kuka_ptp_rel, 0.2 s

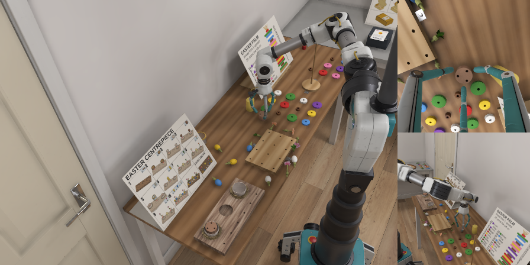R joints 72 84 -97 94 -94 64 -98, 396 -497 50, -1 0 -100, 32 -95 0, 59, tips 0 -36 199, 31 18 199, -31 18 199. Torso joints 402. Base. Camera 242 959 1388, 24 -67 -70, -97 -24 -10

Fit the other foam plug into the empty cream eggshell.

PTP_REL {A1 -0.21, A2 -0.10, A3 -0.07, A4 -0.16, A5 -0.01, A6 -0.29, A7 -0.04}
GRIP(59.6)
